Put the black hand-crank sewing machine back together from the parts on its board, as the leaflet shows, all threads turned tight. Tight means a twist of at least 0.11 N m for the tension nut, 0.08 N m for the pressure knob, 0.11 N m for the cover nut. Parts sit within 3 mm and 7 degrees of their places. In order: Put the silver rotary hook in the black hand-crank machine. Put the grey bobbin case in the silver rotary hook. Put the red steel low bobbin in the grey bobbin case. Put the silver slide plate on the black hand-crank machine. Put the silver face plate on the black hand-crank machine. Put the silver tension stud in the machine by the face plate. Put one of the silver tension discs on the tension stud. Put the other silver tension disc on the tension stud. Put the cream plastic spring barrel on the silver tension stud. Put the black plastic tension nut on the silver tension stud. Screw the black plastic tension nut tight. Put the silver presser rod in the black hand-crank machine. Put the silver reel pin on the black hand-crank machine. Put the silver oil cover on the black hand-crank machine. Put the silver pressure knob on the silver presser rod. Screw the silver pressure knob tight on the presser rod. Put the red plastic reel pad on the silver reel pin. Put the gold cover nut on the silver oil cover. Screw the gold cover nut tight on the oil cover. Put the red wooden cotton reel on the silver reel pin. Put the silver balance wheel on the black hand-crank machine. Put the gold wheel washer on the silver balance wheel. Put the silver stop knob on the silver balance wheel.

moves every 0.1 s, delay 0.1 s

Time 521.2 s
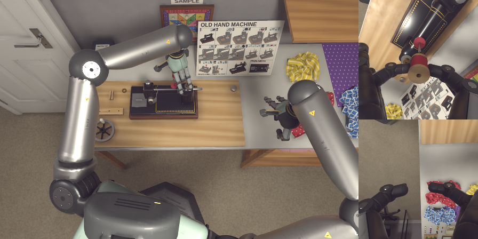C570 R585706316500600499495501600031t500475629i523602629m500523631r477603629e589625241 L494721380498600498449500586022t500522629i523415643m500482630r477416643e438637333

L496504497
L496503498499500500500
L496503498
L497504498
L498504498
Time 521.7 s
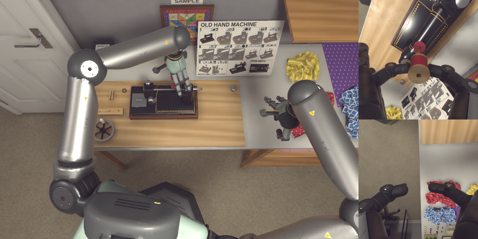C570 R585706316500600499495501600031t500475629i523602629m500523631r477603629e589625241 L492723379498600497449502586022t500522629i523415643m500482630r477416643e436638334

L499503499
L499502499
L499502499
L499502498
L499501498
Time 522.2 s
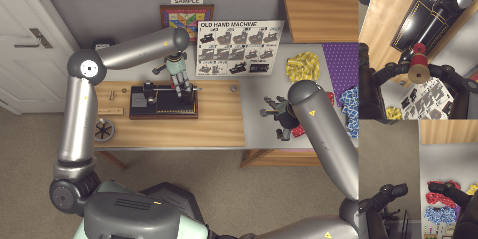C570 R585706316500600499495501600031t500475629i523602629m500523631r477603629e589625241 L492725379498600497449502586022t500522629i523415643m500482630r477416643e436639335

L498502499
L498503499
L499504499
L499504499
L499505499
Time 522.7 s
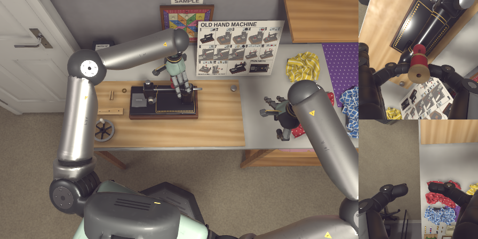C570 R585706316500600499495501600031t500475629i523602629m500523631r477603629e589625241 L492727379498600497449502586022t500522629i523415643m500482630r477416643e436640335

L499505499
L499505498
L499505498
L499505499
L499504499500500499500
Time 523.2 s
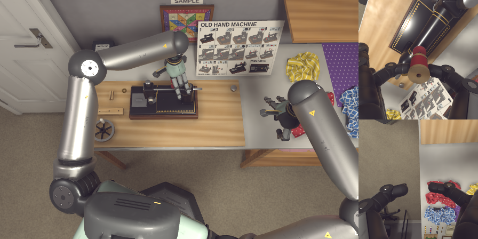C570 R585706316500600499495501600031t500475629i523602629m500523631r477603629e589625241 L492730379498600497449502586022t500522629i523415643m500482630r477416643e435641336

L499504499
L499505499
L499505499
L499505498
L499505498
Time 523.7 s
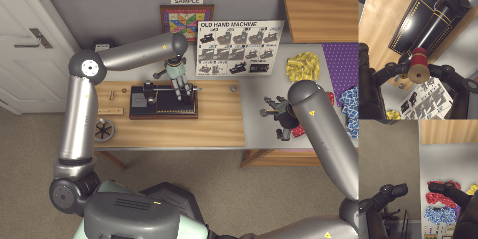C570 R585706316500600499495501600031t500475629i523602629m500523631r477603629e589625241 L492733379498600497449502586022t500522629i523415643m500482630r477416643e435643337

L498505499
L498504499
L499504499501500499500
L499505499
L499505499
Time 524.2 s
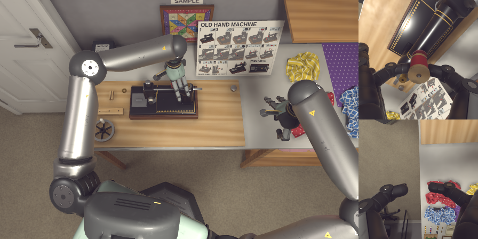C570 R585706316500600499495501600031t500475629i523602629m500523631r477603629e589625241 L492736379499600497449502586022t500522629i523415643m500482630r477416643e434645338

L499504499
L499502499
L499502499
L499502498
L499502498
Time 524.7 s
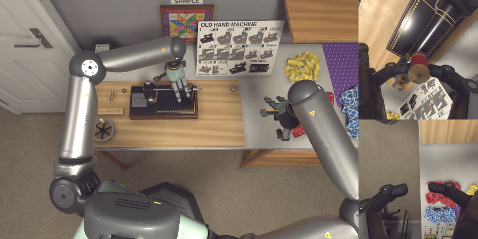C570 R585706316500600499495501600031t500475629i523602629m500523631r477603629e589625241 L492738379499600497449502586022t500522629i523415643m500482630r477416643e433646338

L499502499
hold
Lt500495499m500512494
hold
hold
L499499499
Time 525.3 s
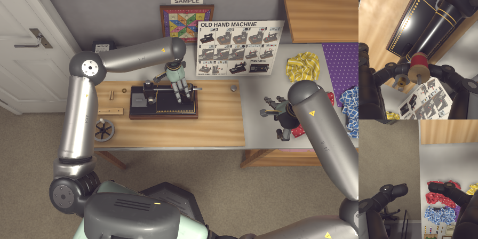C570 R585706316500600499495501600031t500475629i523602629m500523631r477603629e589625241 L492739379499600497449502586022t500522629i523415643m500482630r477416643e433646339

hold
L499500499
hold
L499499499
hold
hold
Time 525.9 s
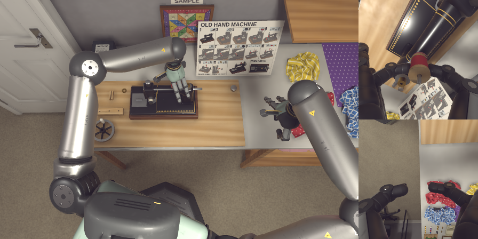C570 R585706316500600499495501600031t500475629i523602629m500523631r477603629e589625241 L492739379499600497449502586022t500522629i523415643m500482630r477416643e433646339

hold
Lt500496498m500508496r500497498
Lt500499500m500503499r500499499
Lt500501500m500499500r500499500
hold
Lt500501500m500499500
Lt500501500m500499500
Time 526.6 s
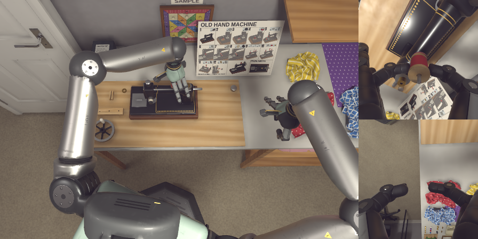C570 R585706316500600499495501600031t500475629i523602629m500523631r477603629e589625241 L492739379499600497449502586025t500524630i523415643m500481631r477416643e433646339

Lt500504500i500497498m500496500r500496498
Lt500507500i500491494m500492500r500491494
Lt500505500i500487491m500493500r500491494
Lt500502500i500487491m500496500r500488491
Lr500491493
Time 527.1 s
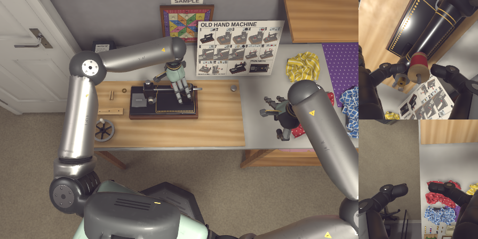C570 R585706316500600499495501600031t500475629i523602629m500523631r477603629e589625241 L492739379499600497449502586037t500529629i523406636m500474631r477409638e433646339

Li500495496r500495496
L499498499i500496496r500495496
L499491499r500495496
L499483499
L499478499i500498498
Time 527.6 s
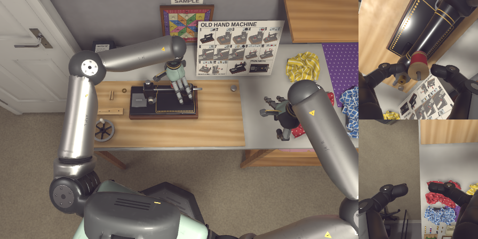C570 R585706316500600499495501600031t500475629i523602629m500523631r477603629e589625241 L492737379499600497449502586038t500529629i523399630m500473631r477399631e433645338

L500476498
L499479499
L499483499
L499491499
hold
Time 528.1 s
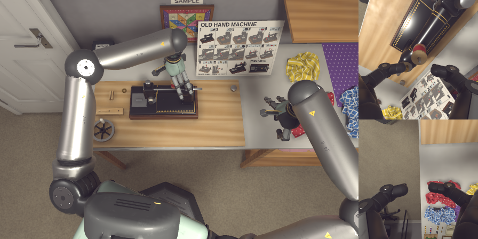C570 R585706316500600499495501600031t500475629i523602629m500523631r477603629e589625241 L492726379499600497449502586038t500529629i523398629m500473631r477398629e433640336

hold
L499499499
Rt500493507i500496504m500507507r500495504
Rt500478516i500486510m500523516r500486511
Rt500459517i500477515m500535516r500477515
Rt500458510i500480512m500538509r500476514
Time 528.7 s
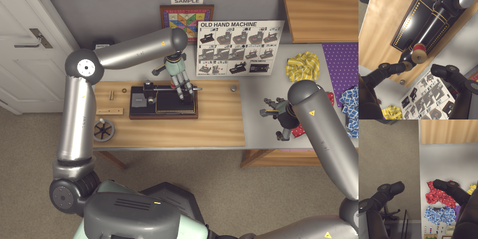C570 R585706316500600499495501600057t500463640i523594636m500538643r477595635e589625241 L492726379499600497449502586038t500529629i523398629m500473631r477398629e434640335

Rt500469501i500484508
Rt500483497
Rt500493498m500508498
Rm500506499
L496498498
